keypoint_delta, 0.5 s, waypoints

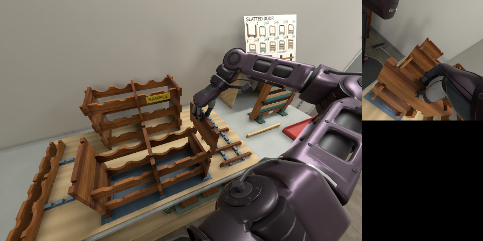R 78 308 357, 0 100 0, -93 0 -37, 7, tips 13 29 104, 20 48 106, 5 48 105, -9 35 47, -18 35 43. Base. Head -42 42. Camera 1419, 0 67 74, 100 0 0

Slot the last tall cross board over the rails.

R499508499493500498505500503t503523490i498487495m499489495r500500500l500500500 B500500500
